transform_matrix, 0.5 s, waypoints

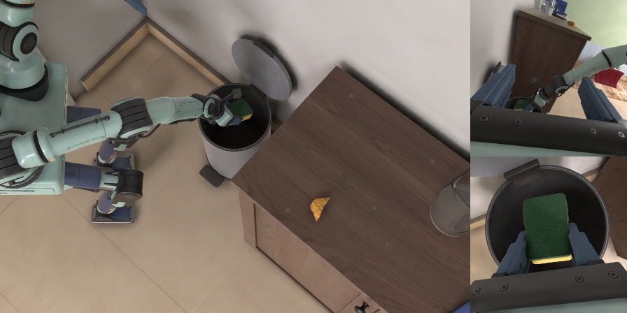R 471 106 412, 38 26 -89, 56 -83 0, 55. L 288 307 780, 68 -73 -7, -72 -68 14, 94. Camera 513 -704 2263, -2 34 -94, 100 -6 -4
right matrix: 0.733 0.562 0.382 0.471 0.501 -0.827 0.255 0.106 0.460 0.004 -0.888 0.412; gripper: 0.055
left matrix: 0.152 -0.722 0.675 0.288 0.045 -0.677 -0.734 0.307 0.987 0.142 -0.070 0.780; gripper: 0.094

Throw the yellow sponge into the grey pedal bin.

right matrix: 0.701 0.596 0.392 0.459 0.520 -0.803 0.292 0.119 0.488 -0.001 -0.873 0.339; gripper: 0.094
left matrix: 0.151 -0.722 0.675 0.288 0.045 -0.677 -0.735 0.307 0.987 0.142 -0.070 0.780
